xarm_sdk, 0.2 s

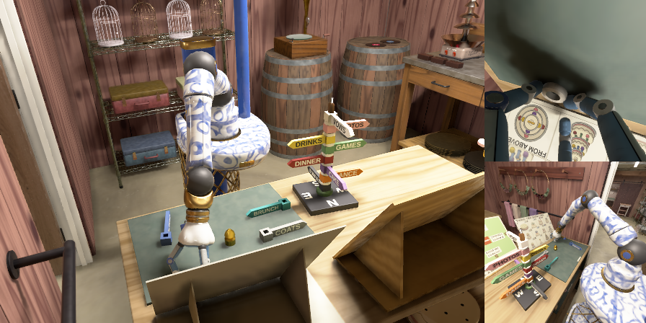R 650 -288 20, 44 -26 -86, 41 91 -7, 42, tips 0 -42 147, 2 4 143, -36 20 147. Base. Camera 1335 -411 731, -82 32 -48, 38 92 -4
arm.set_servo_cartesian([650.4, -288.4, 20.0, -175.5, 30.3, 157.9])
arm.set_gripper_position(254)
arm.move_thumb(0.0, -41.6, 146.7)
arm.move_index(2.3, 4.2, 142.9)
arm.move_middle(-35.9, 20.2, 146.9)
base.move(0.0, 0.0, 0.0)

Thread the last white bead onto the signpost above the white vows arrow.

arm.set_servo_cartesian([651.1, -286.9, 17.7, -175.6, 30.2, 157.9])
arm.set_gripper_position(164)
arm.move_thumb(0.0, -30.8, 145.3)
arm.move_index(6.1, -0.9, 143.7)
arm.move_middle(-36.1, 20.2, 146.9)
base.move(0.1, 0.0, 0.0)
